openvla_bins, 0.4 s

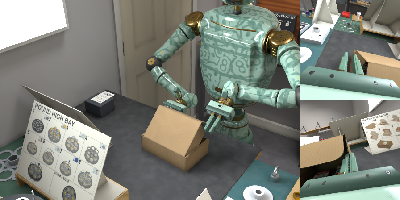R 54 74 1622, -69 34 -64, -73 -31 61, 2. L 243 122 1425, -55 78 -30, -75 -30 58, 14. Base. Camera 1000, -4 -86 -50

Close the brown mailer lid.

128 128 128 128 128 128 0 79 126 129 181 151 85 70 128 128 128
